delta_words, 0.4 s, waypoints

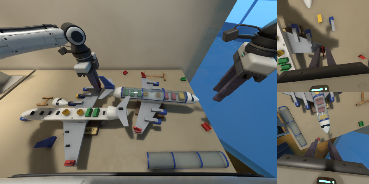R 312 275 234, 0 100 0, 50 0 87, 45. L -228 368 365, 0 100 0, -1 0 100, 23. Base. Head 0 49. Camera 476, 0 75 66, 100 0 0

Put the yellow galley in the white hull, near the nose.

R right 0 L up 61 tipaway 0 B500500500 E500500
